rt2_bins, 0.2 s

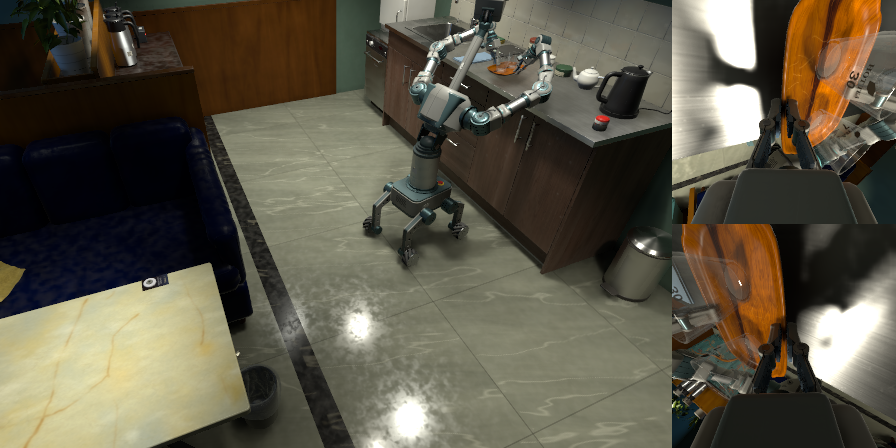R 622 -36 276, 0 49 -87, -2 -87 -49, 6. L 627 114 276, -1 -51 -86, -1 -86 51, 6. Base. Camera -1665 -1496 1207, 43 63 -64, 82 -57 0

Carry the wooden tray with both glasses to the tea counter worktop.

0 128 128 128 128 128 128 255 128 128 128 128 128 128 254 144 124 112
